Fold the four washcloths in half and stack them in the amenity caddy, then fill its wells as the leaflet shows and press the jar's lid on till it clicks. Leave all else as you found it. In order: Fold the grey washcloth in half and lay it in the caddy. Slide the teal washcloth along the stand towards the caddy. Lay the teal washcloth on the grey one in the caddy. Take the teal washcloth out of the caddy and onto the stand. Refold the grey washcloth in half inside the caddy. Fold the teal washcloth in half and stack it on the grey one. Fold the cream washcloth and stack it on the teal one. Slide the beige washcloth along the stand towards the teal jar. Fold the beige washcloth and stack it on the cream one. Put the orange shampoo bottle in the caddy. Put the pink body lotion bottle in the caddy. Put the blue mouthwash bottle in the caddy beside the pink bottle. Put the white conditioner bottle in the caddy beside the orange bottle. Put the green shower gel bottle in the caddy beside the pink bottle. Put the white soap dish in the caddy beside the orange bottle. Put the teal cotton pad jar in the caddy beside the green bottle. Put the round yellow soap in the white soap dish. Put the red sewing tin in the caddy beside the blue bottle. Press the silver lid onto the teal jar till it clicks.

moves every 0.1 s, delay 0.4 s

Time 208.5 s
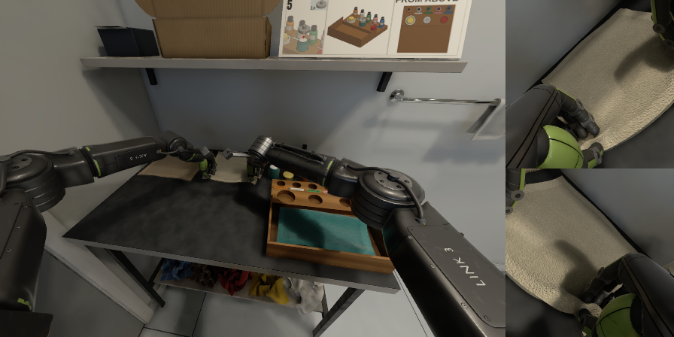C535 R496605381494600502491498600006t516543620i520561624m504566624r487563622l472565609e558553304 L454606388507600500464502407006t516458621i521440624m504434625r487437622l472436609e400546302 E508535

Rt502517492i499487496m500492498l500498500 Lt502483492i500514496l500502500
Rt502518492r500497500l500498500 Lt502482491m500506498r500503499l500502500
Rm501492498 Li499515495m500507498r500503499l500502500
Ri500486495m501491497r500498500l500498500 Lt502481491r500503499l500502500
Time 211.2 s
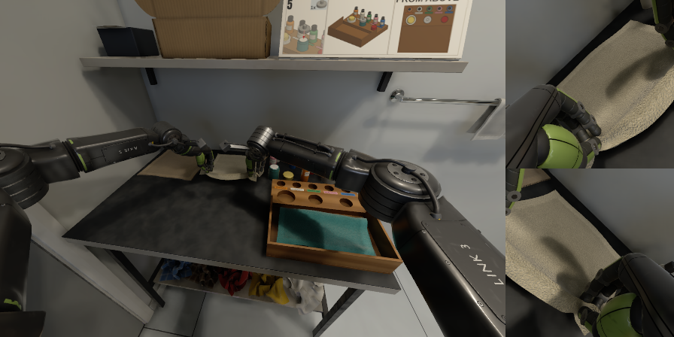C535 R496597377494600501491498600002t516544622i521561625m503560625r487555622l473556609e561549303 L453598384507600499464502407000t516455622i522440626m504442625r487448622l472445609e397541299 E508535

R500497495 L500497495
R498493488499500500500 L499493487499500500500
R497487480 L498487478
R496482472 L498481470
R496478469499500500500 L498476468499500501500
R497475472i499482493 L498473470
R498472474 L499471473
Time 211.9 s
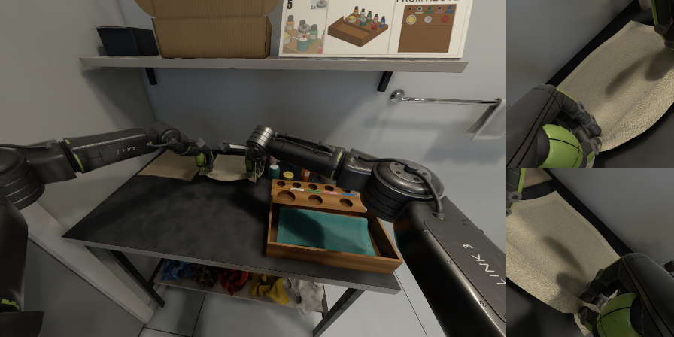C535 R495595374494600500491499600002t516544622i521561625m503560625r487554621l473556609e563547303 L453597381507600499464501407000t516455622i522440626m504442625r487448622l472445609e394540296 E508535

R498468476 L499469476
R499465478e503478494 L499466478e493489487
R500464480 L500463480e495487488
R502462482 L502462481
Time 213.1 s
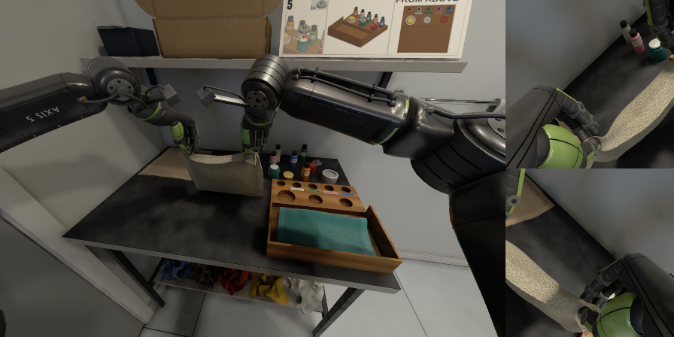C535 R496554348494600499491500600002t516544622i521561625m503560625r487554621l473556609e572524296 L454555355507600498464500407000t516455622i522440626m504442625r487448622l472445609e387526284 E508535

R533479482e526491485 L533479481e517482504
R534483481 L534483481e517482504
R533489480 L533489481500501500500e517484504
R532494481 L532494481
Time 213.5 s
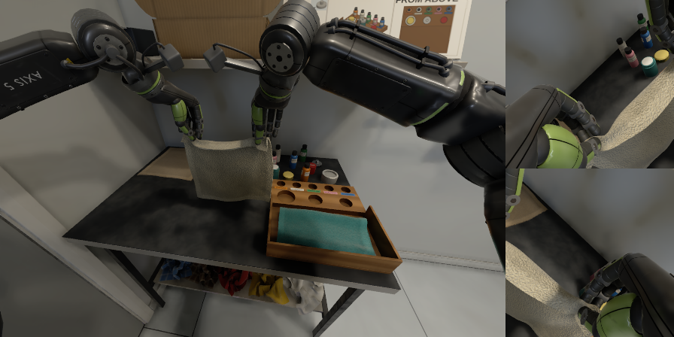C535 R505542343494600500491500600002t516544622i521561625m503560625r487554621l473556609e579519291 L463543349507600498464500407000t516455622i522440626m504442625r487448622l472445609e393518285 E508535

R533496481 L534497480
R535496480 L535496480
R536497480 L535496480
R536497480 L535497480e524483502
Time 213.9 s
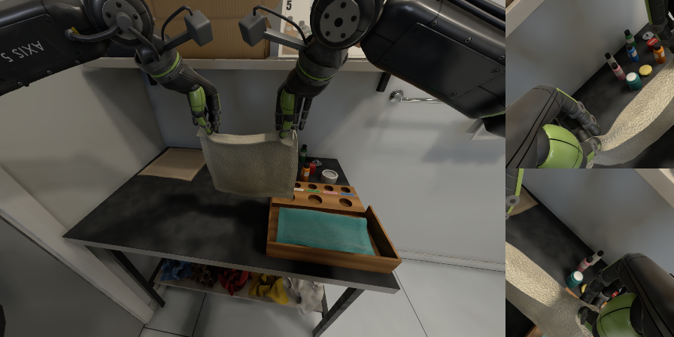C535 R519536335494600500491500600002t516544622i521561625m503560625r487554621l473556609e592518285 L477537341506600498464500407000t516455622i522440626m504442625r487448622l472445609e400511287 E508535

R535497480 L535498480
R535497480500500500500 L535498480
R535499480 L535498479
R535499480e524510473 L534499480
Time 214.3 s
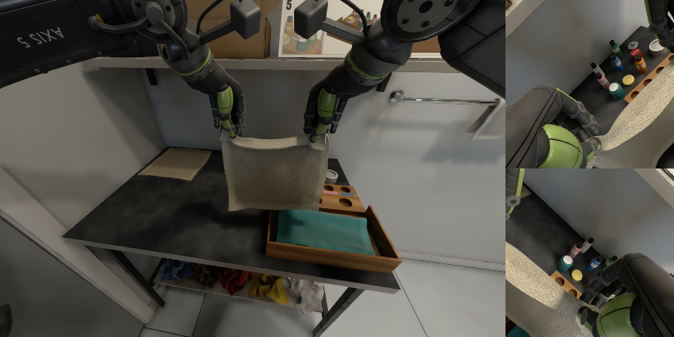C535 R534535327494600500491500600002t516544622i521561625m503560625r487554621l473556609e605522277 L492536333506600498464500407000t516455622i522440626m504442625r487448622l472445609e409504288 E508535

R534501480e523511472 L533502480
R531503481e521512473 L532503481
R528505483 L528504483
R522505486 L522505486
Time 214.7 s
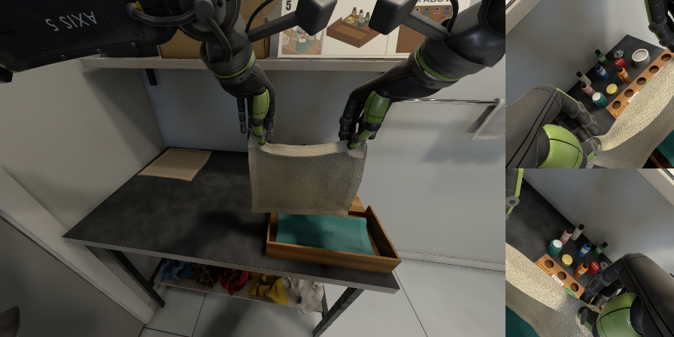C535 R549535319494600500491500600002t516544622i521561625m503560625r487554621l473556609e616526266 L507535325506600498464500407000t516455622i522440626m504442625r487448622l472445609e421499289 E508535

R516504490 L515504490
R509502494 L508502494
R503500497 L503501497
hold
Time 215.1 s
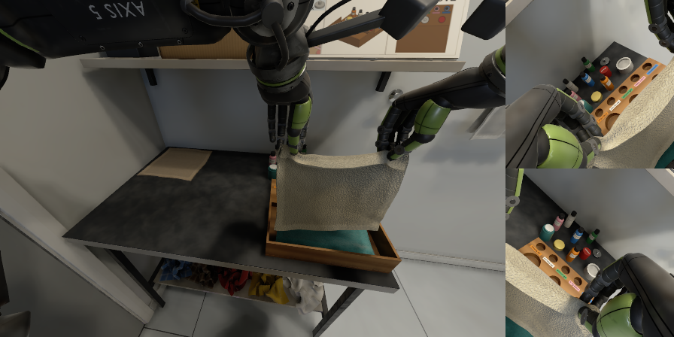C535 R562537312494600500491500600002t516544622i521561625m503560625r487554621l473556609e623532256 L521537318506600498464500407000t516455622i522440626m504442625r487448622l472445609e432495290 E508535

hold
hold
hold
L498499500
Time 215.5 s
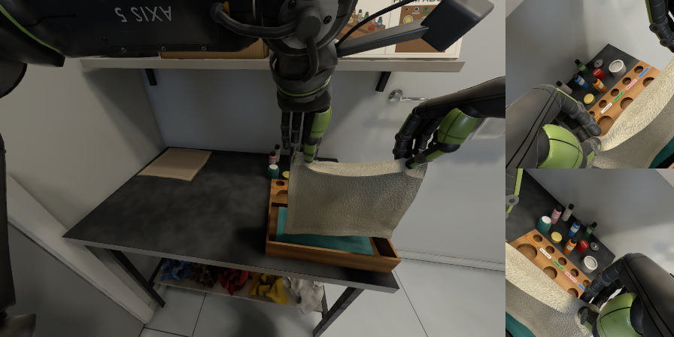C535 R566538309494600500491500600002t516544622i521561625m503560625r487554621l473556609e625533254 L524538315506600498464500407000t516455622i522440626m504442625r487448622l472445609e434494290 E508535

R498498500 L497499500
hold
R498499500
hold
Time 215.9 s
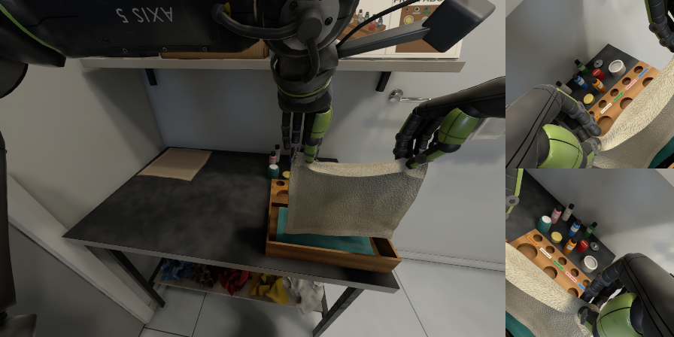C535 R566538309494600500491500600002t516544622i521561625m503560625r487554621l473556609e625533254 L524539315506600498464500407000t516455622i522440626m504442625r487448622l472445609e434494290 E508535

hold
hold
hold
hold
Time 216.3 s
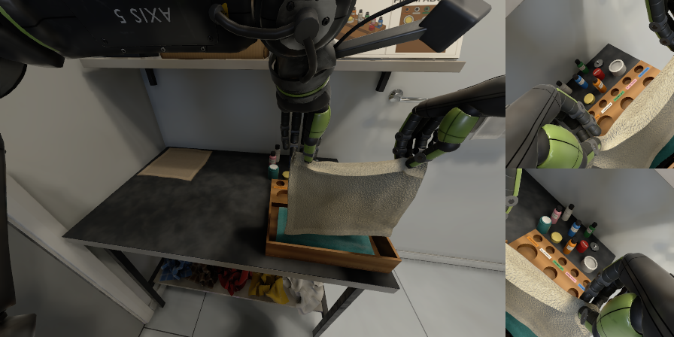C535 R566538310494600500491500600002t516544622i521561625m503560625r487554621l473556609e625533254 L524539315507600498464500407000t516455622i522440626m504442625r487448622l472445609e434494290 E508535

hold
hold
hold
hold
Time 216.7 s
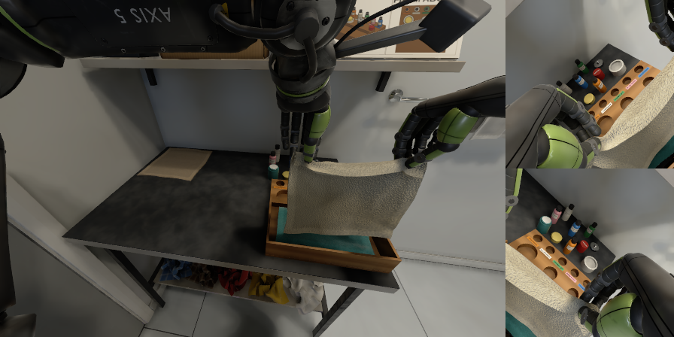C535 R566538310494600500491500600002t516544622i521561625m503560625r487554621l473556609e625533254 L524539315506600498464500407000t516455622i522440626m504442625r487448622l472445609e434494290 E508535

hold
hold
hold
hold
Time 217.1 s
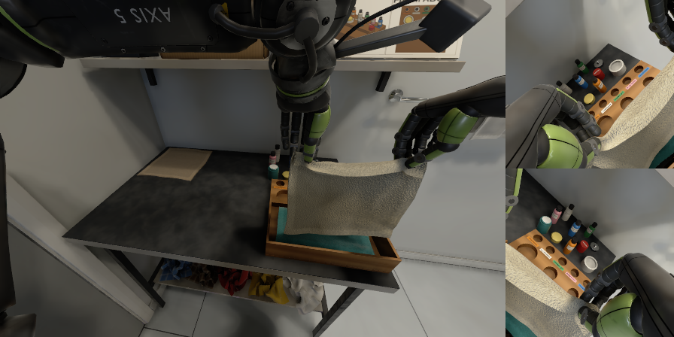C535 R566538310494600500491500600002t516544622i521561625m503560625r487554621l473556609e625533254 L524539315506600498464500407000t516455622i522440626m504442625r487448622l472445609e434494290 E508535

hold
hold
hold
hold
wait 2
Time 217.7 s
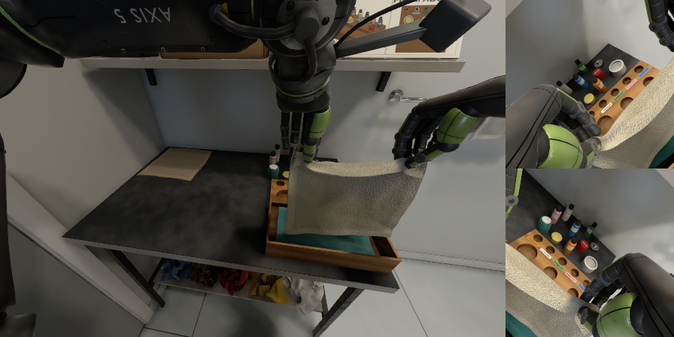C535 R566538310494600500491500600002t516544622i521561625m503560625r487554621l473556609e625533254 L524539315506600498464500407000t516455622i522440626m504442625r487448622l472445609e434494290 E508535

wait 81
R497504498 L497503498e499498497
R495511497 L495508498
R495517497 L494513497
R495521498 L495517498
R496524499 L497520499
R498525500 L498521500
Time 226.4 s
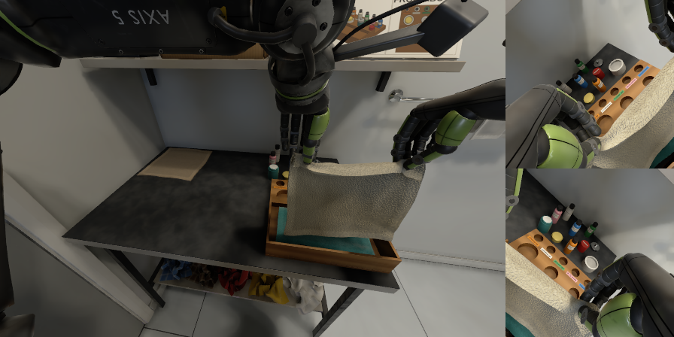C535 R565540309494600500491500600001t516544622i521561626m503560625r487554621l473556609e625534253 L523540315506600498464500407000t516455622i522440626m504442625r487448622l472445609e433494289 E508535

R500522503 L499520503
R500519506 L500519506
R501517512 L501517512
R502516518 L502516518e506506508
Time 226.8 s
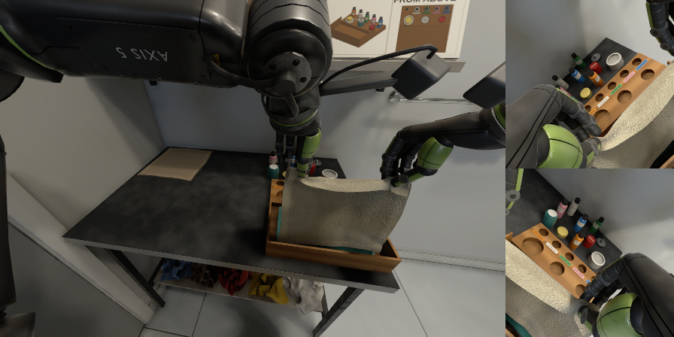C535 R564551309494600499491500600001t516544622i521561626m503560625r487554621l473556609e627539251 L522549315507600498464500407000t516455622i522440626m504442625r487448622l472445609e432496291 E508535

R503515522 L503515522500499500500
R503514522 L503514522
R503515521 L503514522
R503515521 L502515521
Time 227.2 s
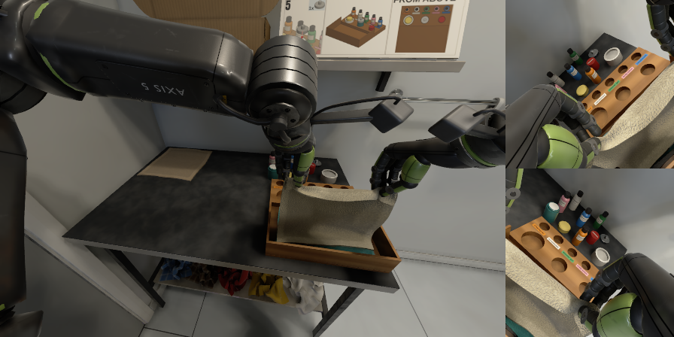C535 R565559314494600499491500600001t516544622i521561626m503560625r487554621l473556609e628542252 L523557320506600498463500407000t516455622i522440626m504442625r487448622l472445609e433499295 E508535

R503515521e498504506 L502515521
R503516521e498503506 L503515521
R503516520 L503516520
R502517516 L502516517
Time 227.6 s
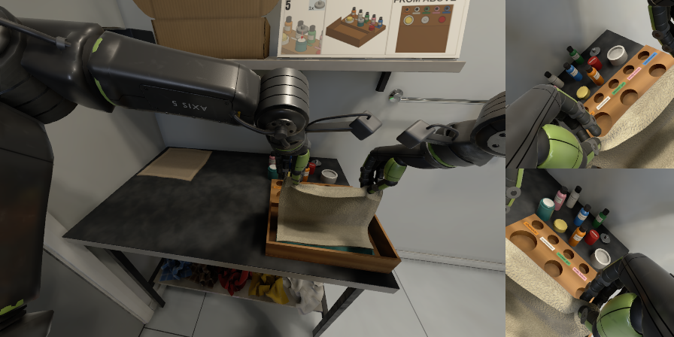C535 R566565323494600499491500600001t516544622i521561626m503560625r487554621l473556609e627545255 L524564329506600497464500407000t516455622i522440626m504442625r487448622l472445609e436504299 E508535

R501518510 L501518511
R500518504 L500519504
R500519499 L500520499
R500520495500500499500 L499522495499500500500
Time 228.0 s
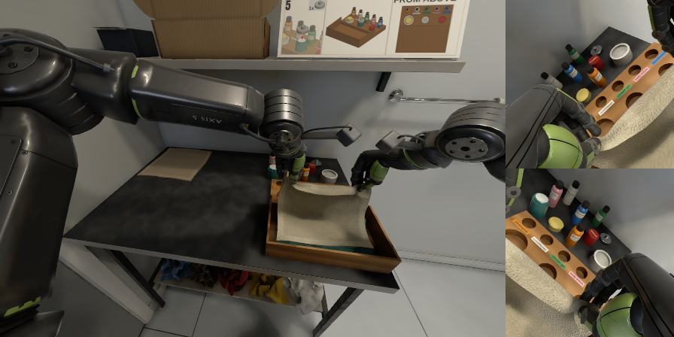C535 R568573332494600499491500600001t516544622i521561626m503560625r487554621l473556609e626547258 L526571338506600498464500407000t516455622i522440626m504442625r487448622l472445609e438509303 E508535

R499517489497500499500 L499519489497500501500
R497513483494500499500 L498515483495500502500e505501501
R496510481493500499500 L497512481494501503500
R497508484494500500500 L497510484495501502500
